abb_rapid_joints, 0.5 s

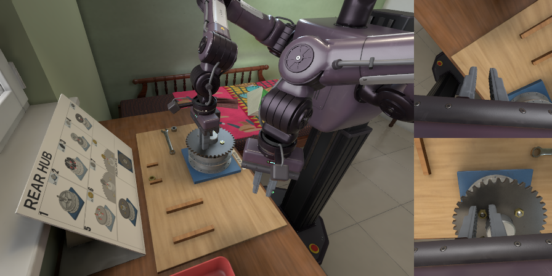R joints 119 14 -115 99 -68 24 -9, 458 -24 132, 0 0 -100, 5 -100 0, 18. L joints 142 47 -133 125 -70 26 33, 399 216 168, 0 0 -100, 80 -60 0, 19. Torso joints 665. Base. Camera 633 459 552, -28 -74 -61, -94 34 2
T_ROB_R: MoveAbsJ [118.5,13.6,-115.0,99.3,-68.1,24.4,-8.9], vmax, fine, tool0;
T_ROB_R: g_MoveTo 17.9;
T_ROB_L: MoveAbsJ [141.8,47.0,-133.0,125.1,-69.8,25.7,32.7], vmax, fine, tool0;
T_ROB_L: g_MoveTo 18.8;
Set_torso [664.7];
Set_base [0.0,0.0,0.0];

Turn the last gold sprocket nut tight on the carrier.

T_ROB_R: MoveAbsJ [125.6,9.9,-122.8,101.4,-58.0,29.2,-66.8], vmax, fine, tool0;
T_ROB_L: MoveAbsJ [141.8,47.0,-133.0,125.1,-69.8,25.8,32.6], vmax, fine, tool0;
Set_torso [663.9];
Set_base [0.1,0.0,0.0];
